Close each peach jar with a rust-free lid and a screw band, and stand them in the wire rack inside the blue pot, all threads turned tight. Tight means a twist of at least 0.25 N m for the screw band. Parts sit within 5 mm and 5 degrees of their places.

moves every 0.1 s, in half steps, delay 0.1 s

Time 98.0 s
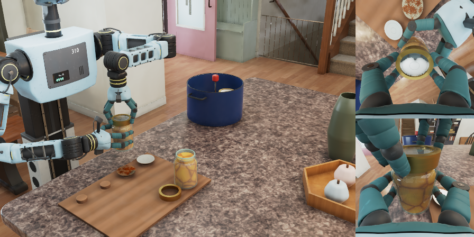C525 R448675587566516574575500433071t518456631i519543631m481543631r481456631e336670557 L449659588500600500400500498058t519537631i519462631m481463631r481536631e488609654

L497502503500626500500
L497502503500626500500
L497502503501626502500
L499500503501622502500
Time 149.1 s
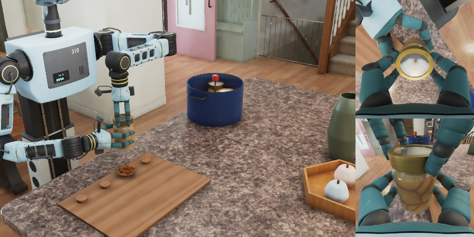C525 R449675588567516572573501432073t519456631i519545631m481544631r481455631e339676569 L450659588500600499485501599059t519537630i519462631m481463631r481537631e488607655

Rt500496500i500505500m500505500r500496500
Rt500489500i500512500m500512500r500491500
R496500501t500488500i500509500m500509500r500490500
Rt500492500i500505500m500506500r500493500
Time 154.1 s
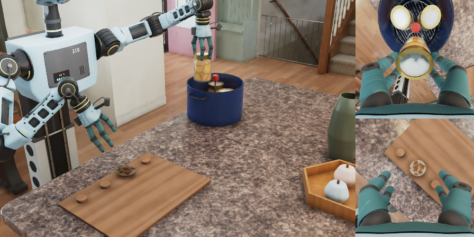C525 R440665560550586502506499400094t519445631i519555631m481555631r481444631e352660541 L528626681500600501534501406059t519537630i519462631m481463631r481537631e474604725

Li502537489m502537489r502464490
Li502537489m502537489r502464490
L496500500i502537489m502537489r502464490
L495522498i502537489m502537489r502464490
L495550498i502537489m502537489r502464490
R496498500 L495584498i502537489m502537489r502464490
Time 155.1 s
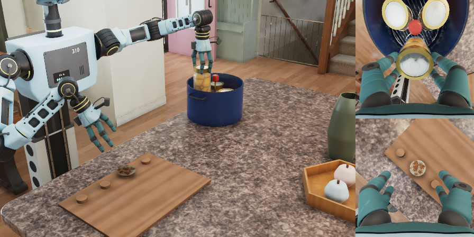C525 R440664560550587502506499400094t519445631i519555631m481555631r481444631e352660541 L527647681499600501534501406059t519537630i519462631m481463631r481537631e470612729

L493588498i502537488m502537488r502464489
L494576500i502537489m502537489r502464490
L494564500t499476496i502537489m502537489r502464490
L496550500i502537489m502537489r502464490
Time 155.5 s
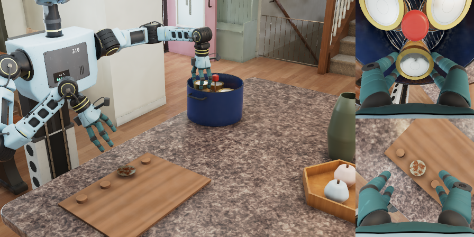C525 R440664560550586502506499400094t519445631i519555631m481555631r481444631e352660541 L527663681500600500534500406059t519537630i519462631m481463631r481537631e469614730

L496534500i502537488m502537488r502464489
Li502537488m502537488r502464489
Lt499476495i502537488m502537488r502464489
Li502537489m502536489r502464489
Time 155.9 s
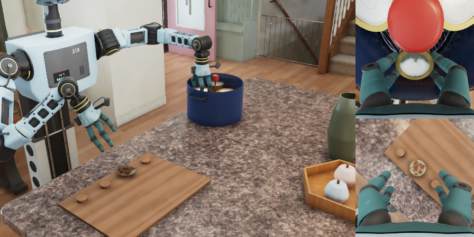C525 R440664560550586502506499400094t519445631i519555631m481555631r481444631e352660541 L527669681500600500534500406059t519538631i519462631m481463631r481537631e468614730

Li502537489m502536489r502464489
Li502537488m502536488r502464489
L497494499i502537488m502536488r502464489
Li502537489m502536489r502464490
Li502537489m502536489r502464489
L496494500i502537489m502536489r502464489
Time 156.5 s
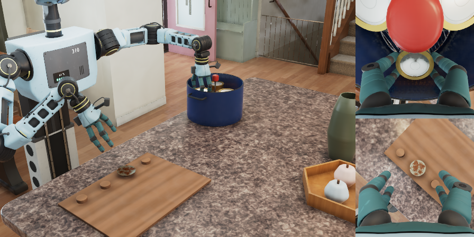C525 R440664560550586502506499400094t519445631i519555631m481555631r481444631e352660541 L527669681500600500534500406059t519538631i519462631m481463631r481537631e469614730

Li502537489m502536489r502464489
Li502537489m502536489r502464489
Li502537489m502536489r502464489
L497494499500500500500i502537489m502536489r502464489
Li502537489m502536489r502464489
L496498500t499486498i501521496m501521496r501479496
Lt500499500i500502500m500502500r500498500
Lt500502500i500498500m500498500r500502500
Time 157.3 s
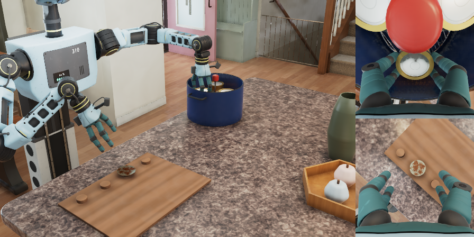C525 R440664560550586502506499400094t519445631i519555631m481555631r481444631e352660541 L527669680499600500534501406060t519538631i519462631m481463631r481537631e469614730

Lt500504500i500496500m500496500r500504500
Lt500506500i500494500m500493500r500506500
Lt500506500i500494500m500493500r500506500
Lt499503500i500497500m500496500r500504500
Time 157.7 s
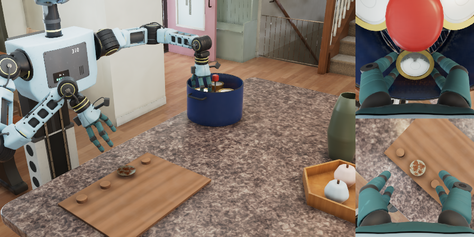C525 R440664560550586502506499400094t519445631i519555631m481555631r481444631e352660541 L527669680500600500534500406069t519543631i519457631m481458631r481542631e469614730

hold
L498488501
L498468501
L498436501
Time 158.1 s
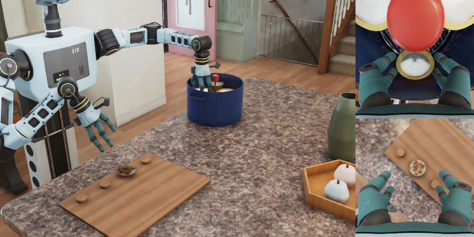C525 R440664560550586502506499400094t519445631i519555631m481555631r481444631e352660541 L527669681500600500534500406074t518545631i519455631m481455631r481545631e469614730

L496402500r500499500
L496376506500500496500
L496366519501500487500
L495374543504500471500
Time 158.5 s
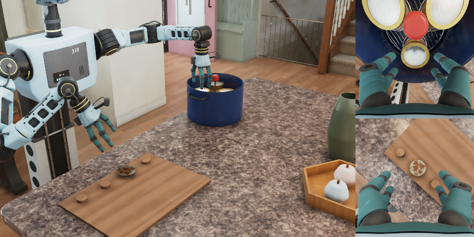C525 R440664560550586502506499400094t519445631i519555631m481555631r481444631e352660541 L527653681501600500534499406074t518545631i519455631m481455631r481545631e469613730

L495394575506500450500
L494418595507500440500
L493440593507498441500
L493460571506498455500e439542530
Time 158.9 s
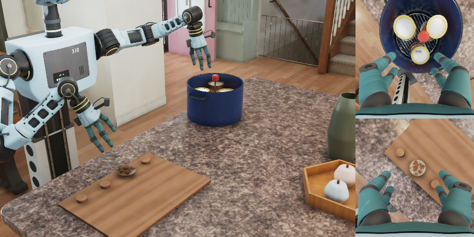C525 R440665560550586502506499400094t519445631i519555631m481555631r481444631e352660541 L527638690523597502533494406074t518545631i519455631m481455631r481544631e463618734

L496478540504498473500
hold
hold
hold
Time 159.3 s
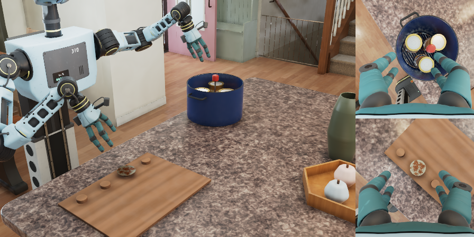C525 R440664560550586502506499400094t519445631i519555631m481555631r481444631e352660541 L528633699542591504533489406074t518545631i519455631m481455631r481544631e455624738

hold
hold
hold
hold
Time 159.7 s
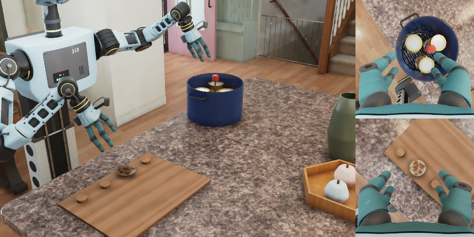C525 R440664560550586502506499400094t519445631i519555631m481555631r481444631e352660541 L527633699542591504533489406074t518545631i519455631m481455631r481544631e455624738

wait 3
L498498501
hold
hold
L497500499
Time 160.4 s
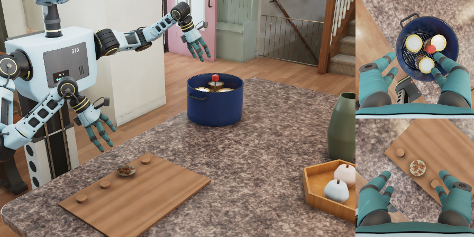C525 R440664560550586502506499400094t519445631i519555631m481555631r481444631e352660541 L528633699542591504533489406074t518545631i519455631m481455631r481544631e455624738

hold
hold
hold
hold
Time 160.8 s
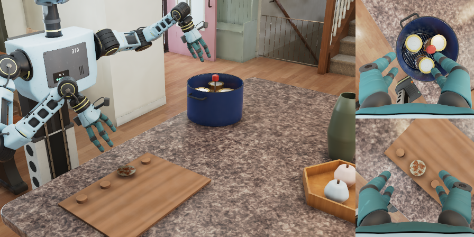C525 R440664560550586502506499400094t519445631i519555631m481555631r481444631e352660541 L528633699542591504533489406074t518545631i519455631m481455631r481544631e455624738

hold
hold
hold
hold
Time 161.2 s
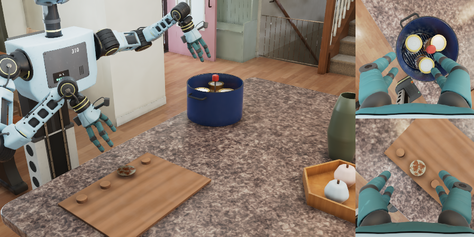C525 R440664560550586502506499400094t519445631i519555631m481555631r481444631e352660541 L528633699542591504533489406074t518545631i519455631m481455631r481544631e455624738

done
